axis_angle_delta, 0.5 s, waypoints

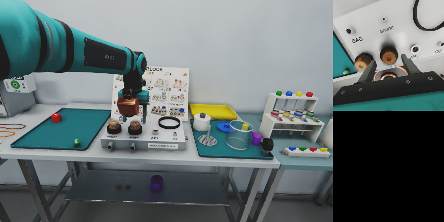R 549 -314 112, 0 0 -100, -35 -94 0, 69. Camera -76 -241 436, 86 -29 -41, -30 -95 4

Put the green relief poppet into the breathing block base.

position: 1.0 9.4 4.4; rotation: 0.00 0.00 1.00 50.2
